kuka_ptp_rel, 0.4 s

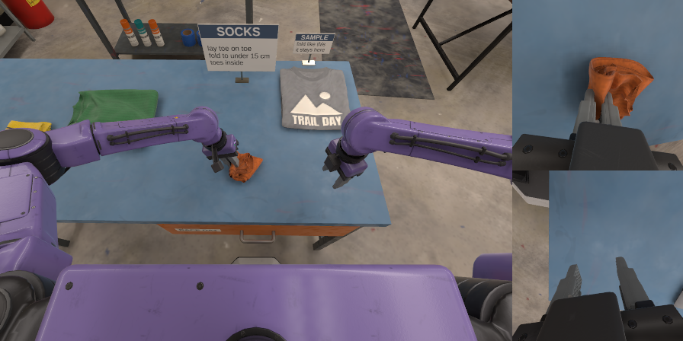R joints 95 64 69 128 -71 -90 -20, 389 -218 963, 0 0 -100, 94 35 0, 50. L joints 77 39 77 98 -76 -66 75, 476 76 882, 0 -29 -96, -3 -96 29, 11. Torso joints 840. Base. Head 0 63. Camera 114 0 1535, 45 0 -89, 0 -100 0

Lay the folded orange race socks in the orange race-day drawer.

R: PTP_REL {A1 -0.13, A2 -0.14, A3 -0.03, A4 -0.17, A5 -0.11, A6 0.12, A7 -0.05}
L: PTP_REL {A1 0.71, A2 10.51, A3 4.17, A4 7.94, A5 6.19, A6 2.09, A7 -6.70}
L: GRIP(5.1)
SET_torso({t1 0.8})
